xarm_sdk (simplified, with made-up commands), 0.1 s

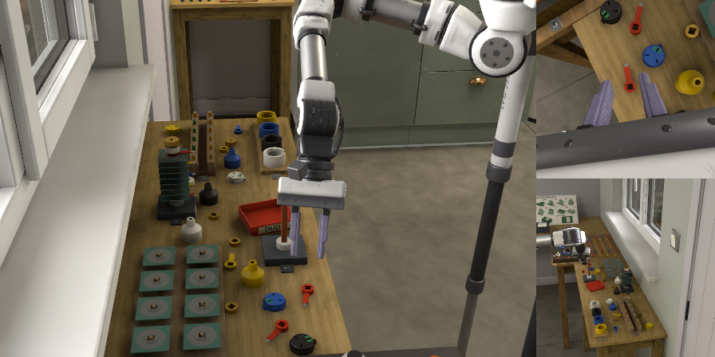R 651 296 90, 12 48 -87, 97 -25 -1, 34. Base. Camera 795 1219 737, -7 -87 -48, -100 8 0
arm.set_servo_cartesian([651.5, 296.2, 89.5, -179.4, -29.7, 75.4])
arm.set_gripper_position(260)
base.move(0.0, 0.0, 0.0)

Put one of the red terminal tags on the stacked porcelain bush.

arm.set_servo_cartesian([651.2, 295.7, 55.7, -179.8, -29.7, 74.6])
